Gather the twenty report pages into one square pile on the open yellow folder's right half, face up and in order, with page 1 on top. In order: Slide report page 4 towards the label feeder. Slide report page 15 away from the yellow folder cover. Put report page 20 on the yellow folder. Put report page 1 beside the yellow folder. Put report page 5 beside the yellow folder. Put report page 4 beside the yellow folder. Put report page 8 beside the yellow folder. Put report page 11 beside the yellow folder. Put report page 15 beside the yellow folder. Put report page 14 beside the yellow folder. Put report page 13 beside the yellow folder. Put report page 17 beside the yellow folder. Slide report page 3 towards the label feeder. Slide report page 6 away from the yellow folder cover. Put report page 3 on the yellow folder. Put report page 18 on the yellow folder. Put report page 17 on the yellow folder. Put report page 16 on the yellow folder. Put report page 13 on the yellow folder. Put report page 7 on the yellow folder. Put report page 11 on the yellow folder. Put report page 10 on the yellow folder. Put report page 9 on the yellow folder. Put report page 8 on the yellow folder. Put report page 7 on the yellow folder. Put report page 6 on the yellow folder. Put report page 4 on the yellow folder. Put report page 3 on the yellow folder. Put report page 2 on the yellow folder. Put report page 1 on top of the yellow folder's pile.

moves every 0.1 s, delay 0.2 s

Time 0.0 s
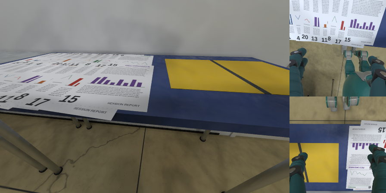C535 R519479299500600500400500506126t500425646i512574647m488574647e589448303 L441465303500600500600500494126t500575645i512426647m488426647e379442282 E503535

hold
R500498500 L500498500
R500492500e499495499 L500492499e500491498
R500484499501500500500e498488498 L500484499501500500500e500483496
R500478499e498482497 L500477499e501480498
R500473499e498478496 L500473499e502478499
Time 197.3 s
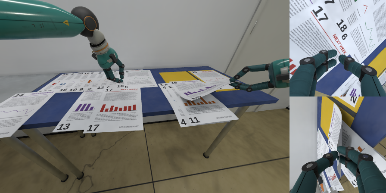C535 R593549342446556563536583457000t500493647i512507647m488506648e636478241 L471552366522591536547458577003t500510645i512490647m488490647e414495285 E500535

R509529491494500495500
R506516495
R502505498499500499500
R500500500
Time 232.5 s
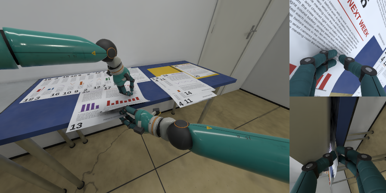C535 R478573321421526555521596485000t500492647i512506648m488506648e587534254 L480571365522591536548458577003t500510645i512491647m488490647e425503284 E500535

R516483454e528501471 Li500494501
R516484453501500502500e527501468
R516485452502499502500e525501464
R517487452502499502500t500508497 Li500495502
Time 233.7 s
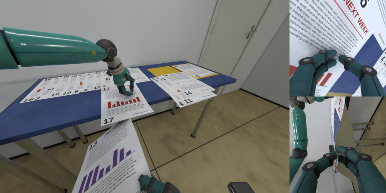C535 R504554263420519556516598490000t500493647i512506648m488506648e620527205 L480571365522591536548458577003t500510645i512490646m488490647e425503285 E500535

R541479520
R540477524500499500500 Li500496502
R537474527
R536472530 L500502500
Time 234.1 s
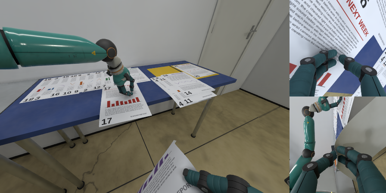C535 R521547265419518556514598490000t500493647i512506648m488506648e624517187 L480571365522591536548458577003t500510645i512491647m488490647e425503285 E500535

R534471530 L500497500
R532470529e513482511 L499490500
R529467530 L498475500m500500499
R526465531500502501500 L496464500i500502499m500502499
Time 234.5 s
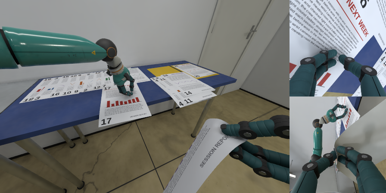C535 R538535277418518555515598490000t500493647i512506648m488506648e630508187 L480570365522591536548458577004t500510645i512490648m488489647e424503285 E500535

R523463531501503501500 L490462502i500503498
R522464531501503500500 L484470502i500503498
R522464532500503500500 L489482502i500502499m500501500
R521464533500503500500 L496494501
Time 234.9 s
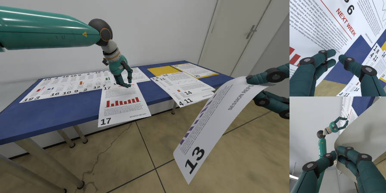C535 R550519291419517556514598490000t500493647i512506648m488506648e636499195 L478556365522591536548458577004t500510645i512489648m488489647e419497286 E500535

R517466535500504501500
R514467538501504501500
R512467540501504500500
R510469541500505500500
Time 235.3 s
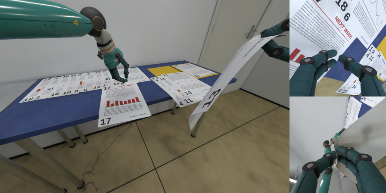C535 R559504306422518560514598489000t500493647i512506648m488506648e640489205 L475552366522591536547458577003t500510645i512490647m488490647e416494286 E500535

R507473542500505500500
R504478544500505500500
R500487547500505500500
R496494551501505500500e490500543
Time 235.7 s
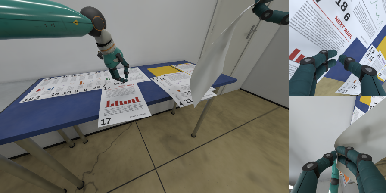C535 R563490324426518564513598488000t500493647i512506648m488506648e641479220 L475552366522591536547458577003t500510645i512490647m488490647e416494286 E500535

R492499551500505500500e486504544
R490500551500505500500e483503545
R491500552500505500500e481501544
R491503552500505500500
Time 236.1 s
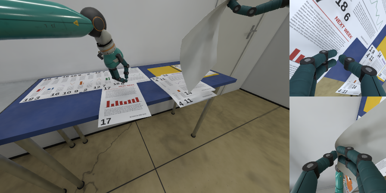C535 R562487346430518569512598487000t500493647i512506648m488506648e637478239 L475552366522591536547458577003t500510645i512490647m488490647e416495286 E500535

R491500552501506500500
R490501552500506500500
R490502552500505500500
R491503549500504500500
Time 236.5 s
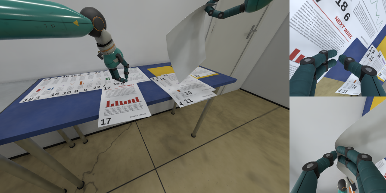C535 R558486369435517574511599487000t500493647i512506648m488506648e627479258 L475552366522591536548458577003t500510645i512490647m488490647e416494286 E500535

R494503530499503500500
hold
R500501500
hold
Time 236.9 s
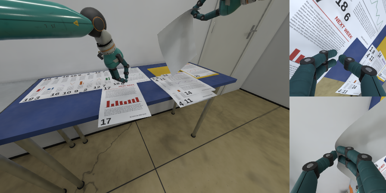C535 R554486388439517577510598486000t500493647i512506648m488507648e614482272 L475552366522591536547458577003t500510645i512490647m488490647e416495286 E500535

hold
hold
hold
B502496503
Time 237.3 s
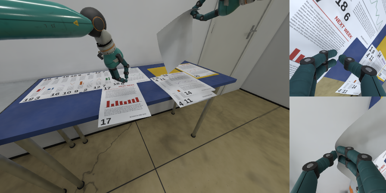C535 R554486389440518578510598486000t500493647i512506648m488507648e614481272 L475552366522591536547458577003t500510645i512490647m488490647e416495286 E500535

B505490509
B508484515
R502502501500500500500 B511479520
B513474524
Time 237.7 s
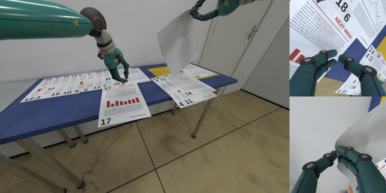C535 R554486389440518578510598486000t500493647i512506648m488507648e615481273 L475552366522591536547458577003t500510645i512490647m488490647e417495286 E500535

B515470528
B517468530
B517467531
R500501501 B517467531
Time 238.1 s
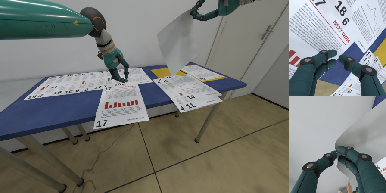C535 R554486389440518578511598486000t500493647i512506648m488507648e615481273 L475552366522591536547458577003t500510645i512490647m488490647e416495286 E500535

B516469529
B515472526
B512476523
B510481519
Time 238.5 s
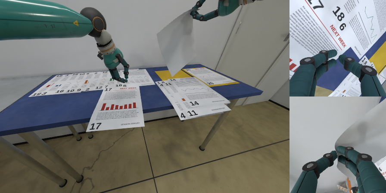C535 R554487389440518578510598486000t500493647i512506648m488507648e614481272 L475552366522591536548458577003t500510645i512490647m488490647e416495286 E500535

B507486513
B503493506
hold
hold
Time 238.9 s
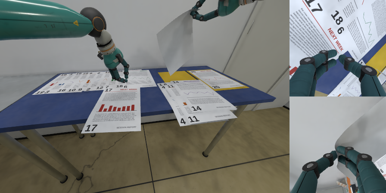C535 R554487389440518578510598486000t500493647i512506648m488507648e614481272 L475552366522591536548458577003t500510645i512490647m488490647e416495286 E500535

hold
hold
hold
hold
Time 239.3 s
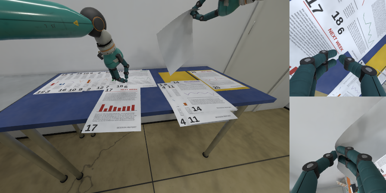C535 R554486389440518578511598486000t500493647i512506648m488507648e614481273 L475552366522591536547458577003t500510645i512490647m488490647e416495286 E500535

hold
hold
hold
hold
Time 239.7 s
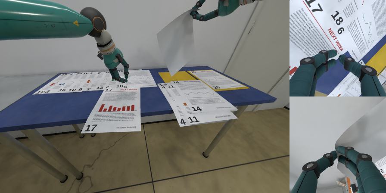C535 R554487389440518578511598486000t500493647i512506648m488507648e614481272 L475552366522591536547458577003t500510645i512490647m488490647e416495286 E500535

hold
R507518492499500499500
R515535483
R520538476497500498500
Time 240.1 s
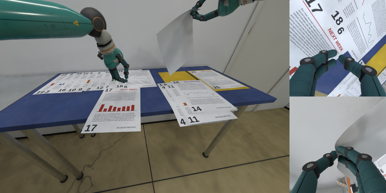C535 R554487389440518578510598486000t500493647i512506648m488507648e614481272 L475552366522591536547458577003t500510645i512490647m488490647e416495286 E500535

R523533473496499496500
R524530471495499495500
R524531470494500496500
R525530470494500496500
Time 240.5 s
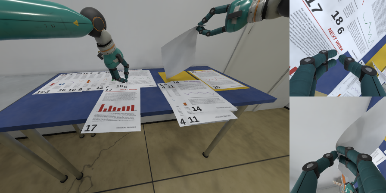C535 R562502379441523577514597482000t500493647i512506648m488507648e621487263 L475552366522591536548458577003t500510645i512490647m488490647e416495286 E500535

R526531470494500495500
R525531471494500495500
R524531472494499495500
R523533473493499495500
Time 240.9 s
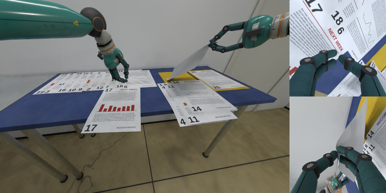C535 R574516365443534575521594473000t500493647i512506648m488507648e630487251 L475552366522591536547458577003t500510645i512490647m488490647e416495286 E500535

R522534474493500496500
R521536475494500495500
R520539476494500495500
R519540479493500495500
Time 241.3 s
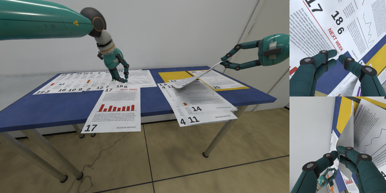C535 R584530353445545571527589464000t500493647i512506648m488507648e634487241 L475552366522591536547458577003t500510645i512490647m488490647e416495286 E500535

R517541481492500494500
R514540484492500494500
R512538486493500495500
R510534488494500495500
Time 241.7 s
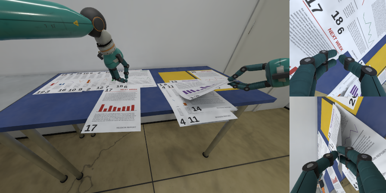C535 R592548343449556565535583455000t500493647i512506648m488507648e636490236 L475552366522591536547458577003t500510645i512490647m488490647e416495286 E500535

R508529490494500495500
R505516495
R502505498
hold
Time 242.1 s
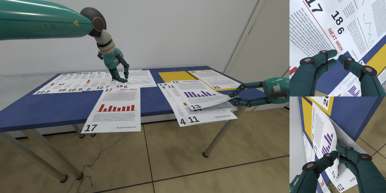C535 R597564338454566559541575448000t500493647i512506648m488507648e635493236 L475552366522591536548458577003t500510645i512490647m488490647e416495286 E500535

R500500500
hold
R501501500
R503503499
Rt500504497i500498498m500497498
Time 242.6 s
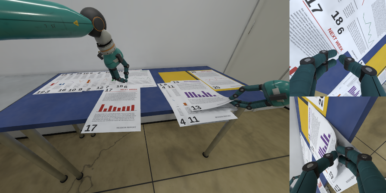C535 R598565337454567559541574447000t500493647i512506648m488507648e635493236 L475552366522591536547458577003t500510645i512490647m488490647e416495286 E500535

Rt500497499i500504499m500503499
Rt500492499i500508499m500507499
Rt500492499i500509499m500508499
Ri500506500
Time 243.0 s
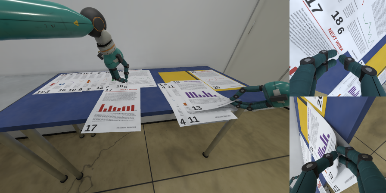C535 R598566337454567559541574447000t500492646i512507647m488507647e635494236 L475552366522591536547458577003t500510645i512490647m488490647e416495286 E500535

Rm500503500
hold
R502499498
R511498486
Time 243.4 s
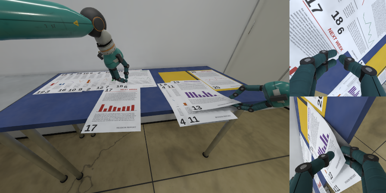C535 R598566337454567559541574447013t500484646i512514647m488514646e635494236 L475552366522591536547458577003t500510645i512490647m488490647e416495286 E500535

R521496474501500501500t500498500i500503500m500502500
R524490469503499502500
R522482471505497504500t500498500i500502500m500502500
R520476474507496506500
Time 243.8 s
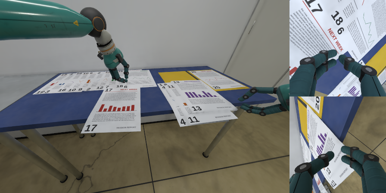C535 R604564329454566560540575448015t500483645i512516647m488515647e637492230 L475552366522591536547458577003t500510645i512490647m488490647e416495286 E500535

R518474477508496507500
R510483486
R503494496502499502500
R500499501
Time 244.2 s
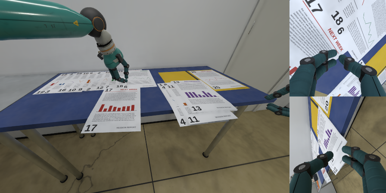C535 R613554319446556563536583458018t500482646i512517647m488517647e640491214 L475552366522591536547458577003t500510645i512490647m488490647e416495286 E500535

R500501500
B499500499
B494503489
B485509472
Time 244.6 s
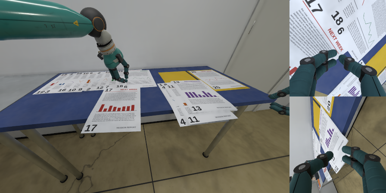C535 R613553318445554564535584459018t500482646i512517647m488517647e640491213 L475552366522591536547458577003t500510645i512490647m488490647e416495286 E500535

B476515455
B471518445
B470518444
B474516451
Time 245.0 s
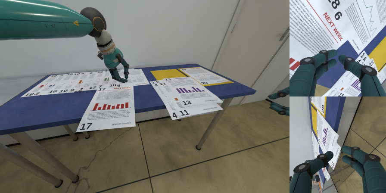C535 R613553318445555563535584459018t500482646i512517647m488517647e640491217 L475552366522591536548458577003t500510645i512490647m488490647e415495285 E500535

B481512464
B492505483
hold
hold
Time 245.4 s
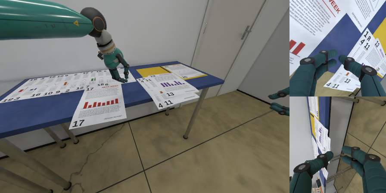C535 R613553318445554564535584459018t500482646i512517647m488517647e640491215 L475552366522591536547458577003t500510645i512490647m488490647e416495286 E500535

hold
hold
hold
hold
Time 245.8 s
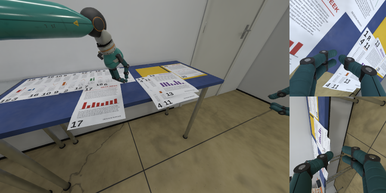C535 R613553318445554563535584459018t500482646i512517647m488517647e639491213 L475552366522591536548458577003t500510645i512490647m488490647e416495286 E500535

hold
R478504497501499501500 L478499492501499500500
R456508493502498502500 L456497483501497499500
R448509492503498503500 L447496480501496499500
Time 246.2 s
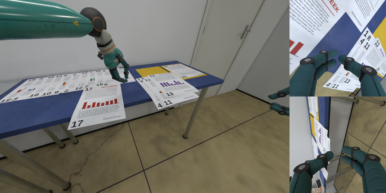C535 R612554318445554564535584459018t500482646i512517647m488517647e639491213 L474552365522591536548458577003t500510645i512490647m488490647e416495286 E500535

R449509493503498503500 L449496480501497499500
R450510492503498503500 L451497481501497499500
R450509492503497503500 L451497481501497500500
R450509492503497503500 L450497481501497500500
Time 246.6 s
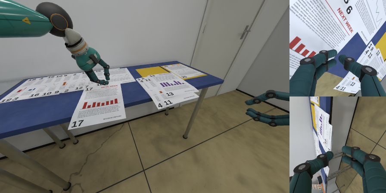C535 R589558315441549564533587463018t500482646i512517647m488517647e638496211 L451550357521589539543455579003t500510645i512490647m488490647e396494276 E500535

R449510493503498503500 L449497481501497499500
R449510493502498503500 L449497481501497499500
R450509493502498503500 L449497481501497499500
R451509493503498502500 L451497481500497499500
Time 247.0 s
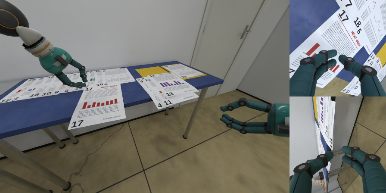C535 R566562311436543564530590469018t500482646i512517647m488517647e636502214 L429549348520588542539453580003t500510645i512490647m488490647e380490262 E500535

R450510492503497502500 L451497481501497499500
R450510492502497503500 L450497481501497499500
R450510492502498503500 L450497481501497500500
R450509493503498503500 L449497481501497500500
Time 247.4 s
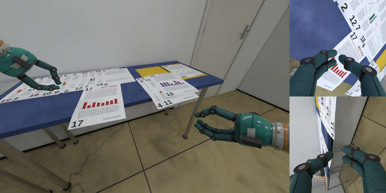C535 R544566308432538563528592474018t500482646i512517647m488517647e632508223 L406547340519588545534452581003t500510645i512490647m488490647e369483247 E500535

R450510493503498503500 L453497482501497499500
R450510492502498502500 L471498489
R450510492502498502500 L491499497500499500500
R450510493502497503500
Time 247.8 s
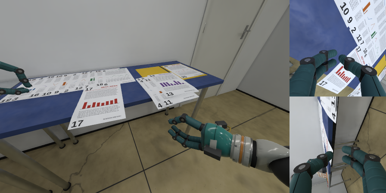C535 R521570305429532562524595478018t500482646i512517647m488517647e623518232 L386546332517587547530450581003t500510645i512490647m488490647e363474235 E500535

R451510495502497503500
R454508502502498502500
R457506510
R462503521501500500500
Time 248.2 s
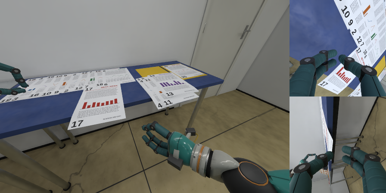C535 R499574302425527561520596482018t500482646i512517647m488517647e609530237 L385545331517587547530450581003t500510645i512490647m488490647e363473234 E500535

R468502529
R474501531
R481500529
R487500528
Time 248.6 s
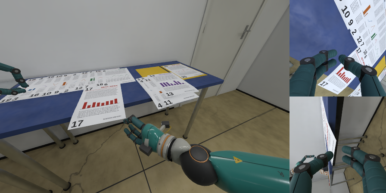C535 R483575312425526561520597484018t500482646i512517647m488517647e594535247 L385545331517587547530450581003t500510645i512490647m488490647e363473234 E500535

R490500526
R495500516
R499500505
hold
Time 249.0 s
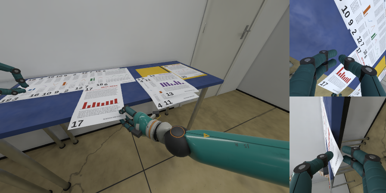C535 R477575324425526561520597484018t500482646i512517647m488517647e584534255 L385545331517587547530450581003t500510645i512490647m488490647e363473234 E500535

hold
Rt500505500i500495500m500495500
hold
Rt500505500i500495500m500495500
Rt500505500i500494500m500495500
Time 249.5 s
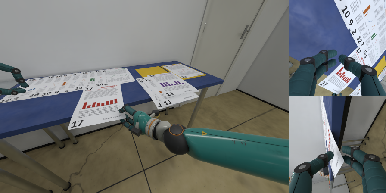C535 R477575324425526561520597484014t500484646i512515647m488515647e584534256 L385545331517587547530450581003t500510645i512490647m488490647e363473234 E500535

Rt500505500i500495500m500495500
Rt500505500i500494500m500495500
Rt500505500i500494500m500495500
Rt500505500i500494500m500495500
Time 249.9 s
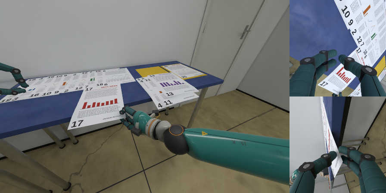C535 R477575324425526561520597484002t500490646i512509647m488509647e584534256 L385545331517587547530450581003t500510645i512490647m488490647e363473234 E500535

Rt500506500i500494500m500494500
Rt500507499i500494499m500493499
Rt500506498i500494498m500495498
Rt500508497i500493497m500494497
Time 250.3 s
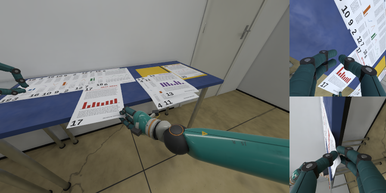C535 R477575324425526561520597484000t500492647i512506648m488506648e584534256 L385545331517587547530450581003t500510645i512490647m488490647e363473234 E500535

R498489501499500499500
R496472503496500497500
R494459506495500494500
R492455508495500493500
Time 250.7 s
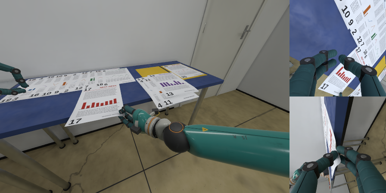C535 R477571324425528560521596483000t500493647i512505649m488506648e584532258 L385545331517587547530450581003t500510645i512490647m488490647e363473234 E500535

R488453509496500495500
R485451511
R484449513
R484450513500500501500
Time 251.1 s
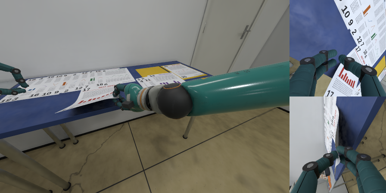C535 R473551328428537559529593477000t500493647i512505649m488506648e585508279 L385546331517587547530450581003t500510645i512490647m488490647e363473234 E500535

R484450514501500502500
R484451516502500503500
R485451518503499504500
R486452519504499505500
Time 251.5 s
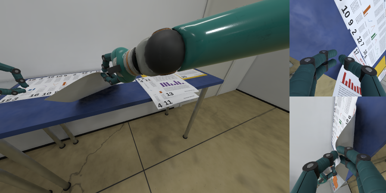C535 R466529334427535559527594478000t500493647i512505649m488506648e581490289 L385546331517587547530450581003t500510645i512490647m488490647e363473234 E500535

R489453521504500505500
R492455521504500505500
R501456524504500505500
R514460526503501504500
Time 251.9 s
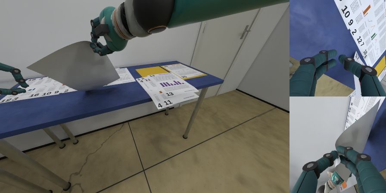C535 R460508343425527560521596483000t500493647i512505649m488506648e577479292 L385545331517587547530450581003t500510645i512490647m488490647e363473234 E500535

R523464527503501504500 L500500500
R529467527503501503500
R535477524502501502500
R542487521501502501500
